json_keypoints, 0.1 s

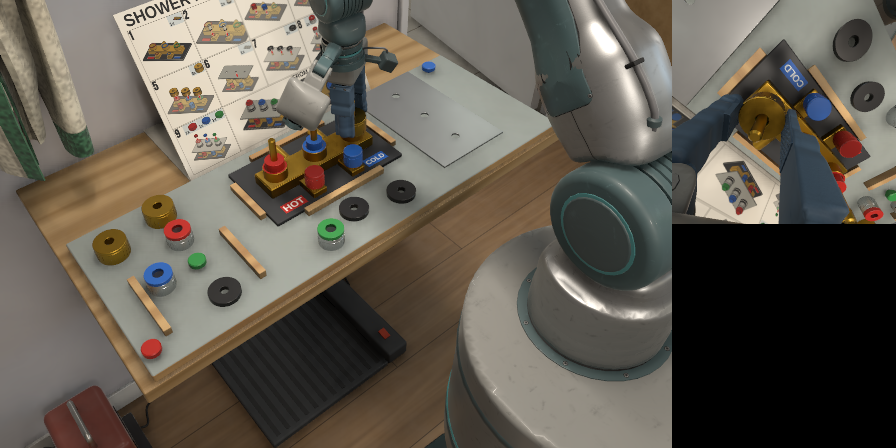R 562 -32 83, -1 0 -100, -57 82 0, 50. Camera -152 469 773, 57 -38 -73, -58 -81 -4
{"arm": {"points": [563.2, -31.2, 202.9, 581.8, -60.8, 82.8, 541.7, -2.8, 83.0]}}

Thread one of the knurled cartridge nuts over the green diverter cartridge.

{"arm": {"points": [563.9, -30.0, 201.6, 577.5, -56.1, 81.5, 551.1, -2.1, 81.8]}}
